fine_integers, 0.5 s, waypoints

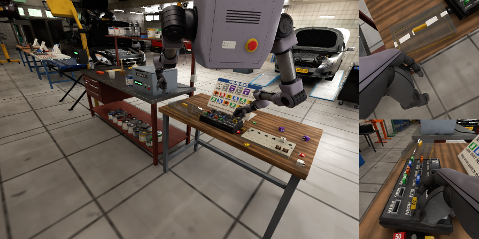R 320 -290 73, -30 51 -81, 88 46 -4, 12, tips 14 28 124, 22 65 126, 5 45 63, -12 43 56, -28 40 51. L 598 258 217, -46 34 -82, -51 65 56, 24, tips 15 -20 124, 23 -73 125, 5 -44 74, -11 -40 66, -27 -38 59. Base. Camera -719 311 631, 88 -15 -46, -15 -99 4
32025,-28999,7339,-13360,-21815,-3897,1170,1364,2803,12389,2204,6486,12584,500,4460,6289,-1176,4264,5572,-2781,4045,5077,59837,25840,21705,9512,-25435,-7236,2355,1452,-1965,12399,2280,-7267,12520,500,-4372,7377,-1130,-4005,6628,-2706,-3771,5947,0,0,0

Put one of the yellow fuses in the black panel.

31878,-28745,6711,-13355,-21811,-3887,0,1777,4701,11785,2004,4591,11883,500,4437,6299,-1165,4268,5565,-2743,3981,5127,59818,25901,21715,9512,-25433,-7243,2362,1439,-1948,12399,2262,-7285,12523,500,-4352,7454,-1129,-3985,6677,-2705,-3768,5882,-7,0,1
